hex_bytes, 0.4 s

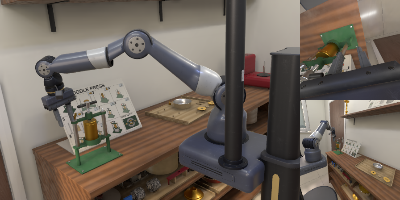R -354 374 1020, 12 99 11, -72 16 -68, 37. Base. Camera 597, -2 29 96, 100 7 0

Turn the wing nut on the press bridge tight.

6487D8809800800800A7B800800800
